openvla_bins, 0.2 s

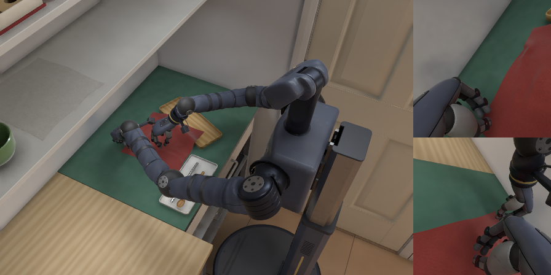R -187 28 1654, -3 66 75, -98 11 -14, 4, tips 15 37 125, 23 56 126, 6 56 125, -10 40 66, -21 38 60. L -343 29 1682, -2 67 74, 57 62 -54, 4, tips 15 -37 124, 24 -56 125, 6 -56 125, -10 -40 66, -22 -39 59. Base. Camera 2105, 2 -67 -74

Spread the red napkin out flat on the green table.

146 152 107 128 111 108 11 128 128 128 128 128 128 128 128 128 128 128 128 128 128 128 131 127 128 128 128 128 10 128 128 128 128 128 128 128 128 128 128 128 128 128 128 128 128 128 128
